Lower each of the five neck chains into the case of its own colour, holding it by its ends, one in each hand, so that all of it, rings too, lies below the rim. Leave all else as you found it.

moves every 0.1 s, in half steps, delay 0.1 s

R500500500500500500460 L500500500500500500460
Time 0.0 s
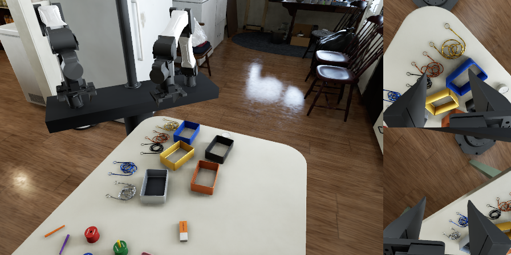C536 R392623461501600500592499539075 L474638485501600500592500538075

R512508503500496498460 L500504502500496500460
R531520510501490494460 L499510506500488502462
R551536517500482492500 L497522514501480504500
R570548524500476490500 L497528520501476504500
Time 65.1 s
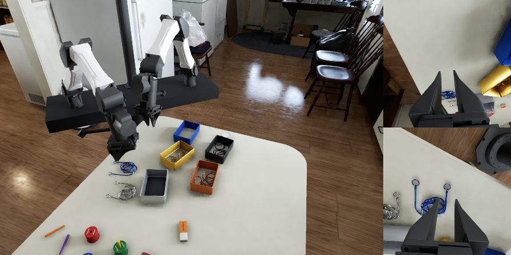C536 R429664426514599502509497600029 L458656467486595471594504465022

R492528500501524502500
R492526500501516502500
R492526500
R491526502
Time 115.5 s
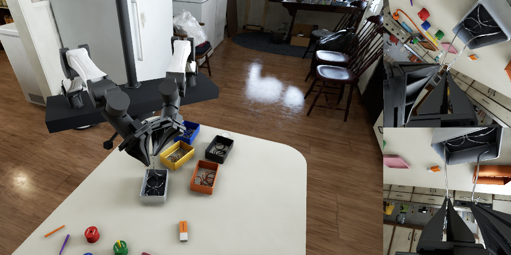C536 R467636386566562459553500585003 L471637396487551415569566529003

R503584505512500511500 L496584499515498499500
R501576504508500508500 L500574498513496499500
R502570500506500508500 L498568500513498499500
R502562500506500508500 L500562500511498499500
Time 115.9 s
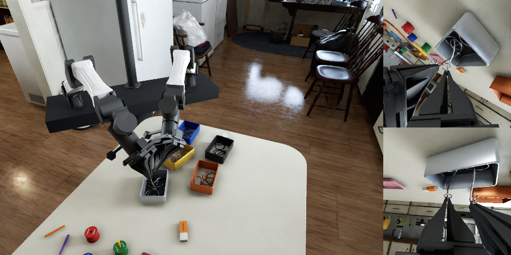C536 R467651387562569464553496585003 L471651396488558419570563535003

R504554501 L498556500508498500500
R501546502505500505500 L500550500508498500500
R502540500503500505500 L498544500506498500500
R502534499 L498534500
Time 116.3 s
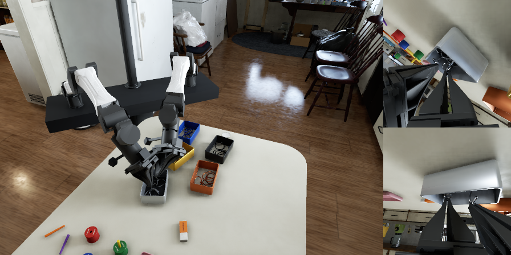C536 R467659387560572466554495584003 L472659396489562422570561538003

R502530500 L500526500504498499500
R504522501 L498520500
R504518501 L500520500
L498518501504498501500
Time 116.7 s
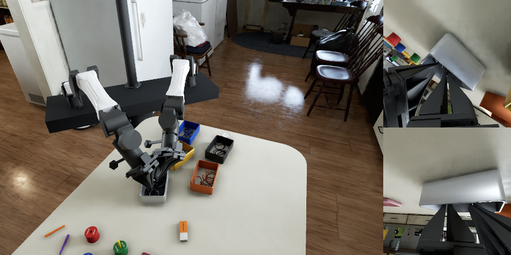C536 R467663387559573467554495584003 L472662395489563423570560539003

hold
hold
hold
R504514501501500502512 L500516502502498500512
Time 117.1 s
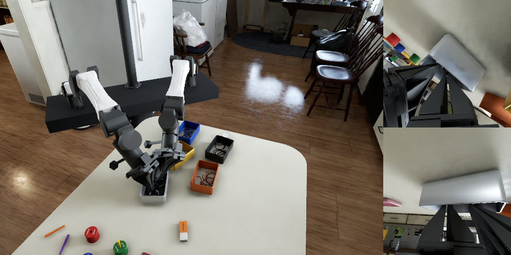C536 R467663387559573467554495584003 L472662395489563423570560540003

hold
hold
R501512502
hold
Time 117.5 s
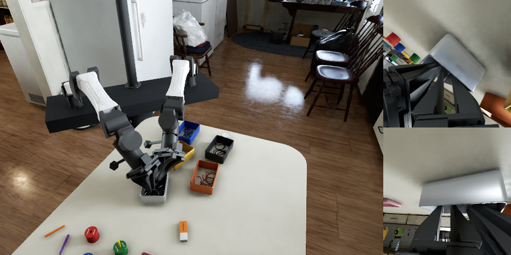C536 R467663386559573467554495584015 L472662395489563423569560540015

hold
hold
R498482501495500503500 L504480507
R494452500493500502500 L511444513501498502500
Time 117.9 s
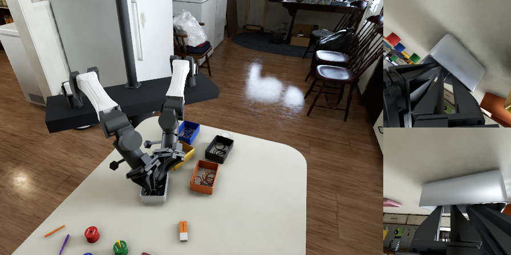C536 R467663386559573467554495584015 L472662395490563423569560540015

R490426508493502504500 L517418525505498503500
R490408516492502506500 L529400534507498504500
R484398523492504508500 L548396541510494502500
R476396529491504510540 L564406551514490501540
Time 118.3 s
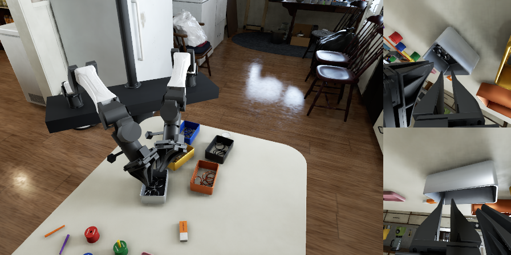C536 R465655388555575464555499583015 L475654401489568427569558544015

R464406538495506513540 L575422562518488500540
R454420544500506516537 L579438573522488501532
R449434549504506517500 L579446579524486502500
R446444552505508520500 L574448582524486504500
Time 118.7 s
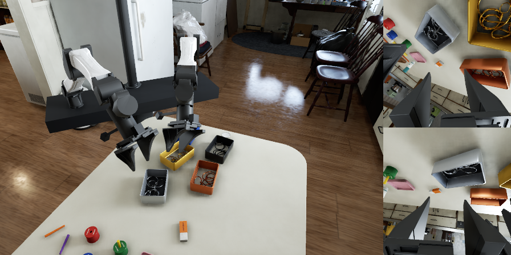C536 R458639394548578460559505581060 L488641411495576435565552555060

R445450554505508520500 L567444578520486503500
R450452551504506517500 L556442572516488504500
R458456543501504513500 L545448561511490505500
R467462535502504509500 L535456550509492504500
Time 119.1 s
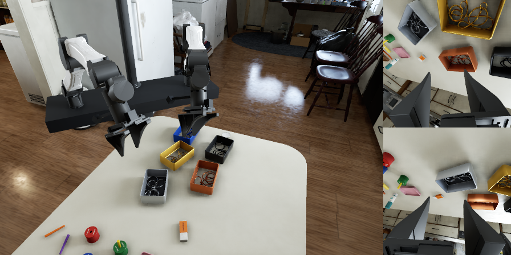C536 R449633402537585461561510579060 L500633424498583444560545566060

R478472523500504506500 L522470534505494503500
hold
hold
hold
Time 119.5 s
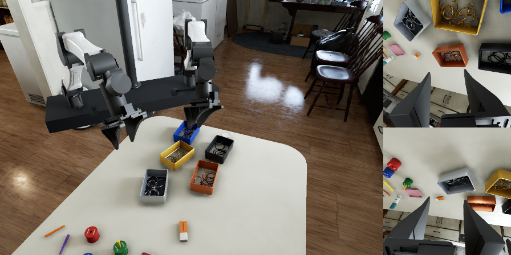C536 R445630405533586461562511578060 L503630429499585447558544569060

hold
hold
hold
hold
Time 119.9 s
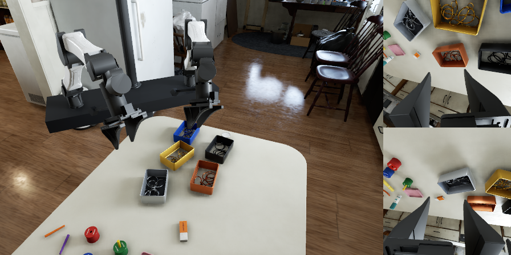C536 R445630405533586461562511578060 L503630429499585447558544569060

hold
hold
hold
hold
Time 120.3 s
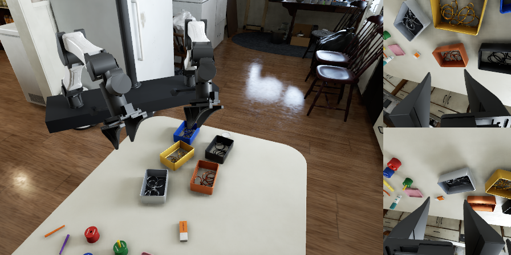C536 R445630405533586461562511578060 L503630429499585447558544569060

done
